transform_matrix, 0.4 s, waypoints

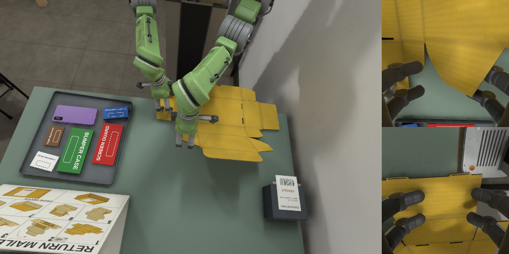R 346 -79 12, 0 25 -97, -100 -1 0, 56, tips 19 -32 133, 18 40 137, -18 37 137, -18 -36 136. L 526 1 120, 2 3 -100, 100 -1 2, 56, tips 18 36 137, 18 -36 136, -18 -36 136, -18 36 137. Base. Camera 813 -29 808, -41 6 -91, -7 99 10
right matrix: 0.005 -1.000 -0.001 0.346 -0.968 -0.006 0.250 -0.079 -0.250 0.000 -0.968 0.012; gripper: 0.056; thumb: 0.019 -0.032 0.133; index: 0.018 0.040 0.137; middle: -0.018 0.037 0.137; ring: -0.018 -0.036 0.136
left matrix: 0.007 1.000 0.016 0.526 1.000 -0.007 0.026 0.001 0.026 0.015 -1.000 0.120; gripper: 0.056; thumb: 0.018 0.036 0.137; index: 0.018 -0.036 0.136; middle: -0.018 -0.036 0.136; ring: -0.018 0.036 0.137
base: 0.000 0.000 0.000

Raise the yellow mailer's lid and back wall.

right matrix: -0.003 -1.000 -0.022 0.341 -0.966 -0.003 0.259 -0.080 -0.259 0.022 -0.966 0.001; gripper: 0.061; thumb: 0.019 -0.037 0.137; index: 0.018 0.039 0.139
left matrix: 0.001 0.987 0.161 0.458 0.998 -0.011 0.062 0.002 0.063 0.160 -0.985 0.161; gripper: 0.055; thumb: 0.018 0.036 0.136; ring: -0.018 0.037 0.136
base: 0.000 0.001 0.000
